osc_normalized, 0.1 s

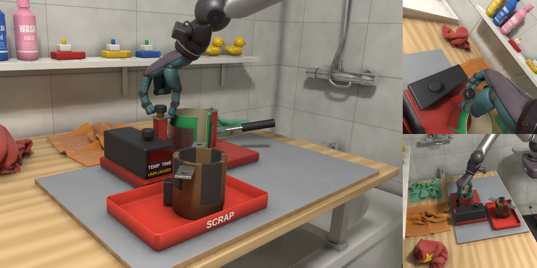R 606 376 152, -1 -2 -100, 85 52 -2, 36, tips 15 21 124, 24 72 125, 6 72 125, -10 40 66, -22 40 58. Camera -112 792 324, 78 -57 -26, -59 -81 4

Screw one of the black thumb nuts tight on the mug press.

[0.003, 0.006, 0.004, 0.009, -0.004, 0.270, 0.25, 0.000, 0.000, 0.000, 0.000, 0.000, 0.000, 0.000, 0.000, 0.000, 0.000, 0.000, 0.000, 0.000, 0.000, 0.000]
